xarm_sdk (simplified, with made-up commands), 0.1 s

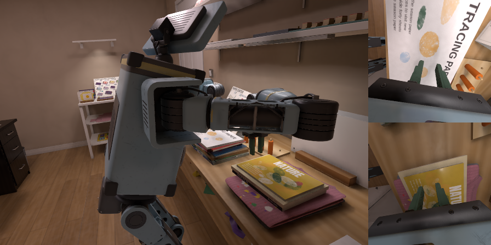R 396 -142 131, -1 -1 -100, 100 4 -1, 30. L 389 188 130, 1 -1 -100, 100 1 1, 30. Base. Camera -126 -795 535, 30 90 -31, 94 -34 -7
right.set_servo_cartesian([395.9, -141.7, 131.1, -179.6, 0.6, 92.3])
right.set_gripper_position(231)
left.set_servo_cartesian([388.9, 188.1, 130.5, 179.6, 0.3, 90.4])
left.set_gripper_position(235)
base.move(0.0, 0.0, 0.0)

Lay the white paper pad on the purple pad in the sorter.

right.set_servo_cartesian([391.5, -89.8, 130.1, -179.5, 0.1, 91.9])
left.set_servo_cartesian([385.8, 239.5, 129.5, 179.6, 0.4, 90.1])
base.move(0.0, 0.1, 0.0)
